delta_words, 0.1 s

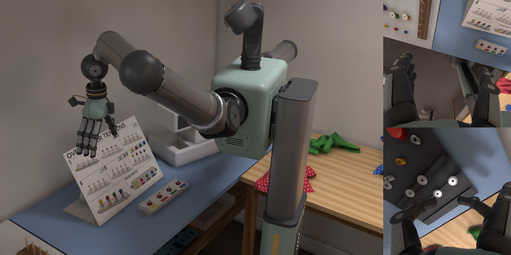R 411 973 2163, 0 100 1, 96 0 29, 36, tips 0 -28 129, 23 103 129, 0 26 131, -23 102 129. L -267 619 1197, 0 100 0, 40 0 92, 126, tips 0 76 145, 23 -74 147, 0 -74 147, -23 -74 147. Base. Camera 1047, 1 43 90, 100 -2 0

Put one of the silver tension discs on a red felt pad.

R right 5 down 10 away 8 cw 9 close 1t500500500i500499500m500499500r500500500 L right 0 tipaway 0 B500500500
